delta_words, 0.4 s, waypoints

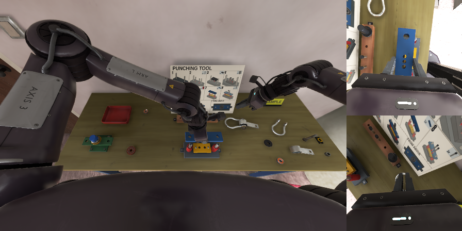R 353 498 382, -35 91 22, 53 0 85, 7. L 142 511 213, 37 93 0, 0 0 -100, 46. Base. Head 0 57. Camera 652, 0 84 54, 100 0 0

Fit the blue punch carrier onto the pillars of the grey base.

R right 0 open 2 L right 6 down 4 near 27 cw 1 close 10 B500499500 E501499
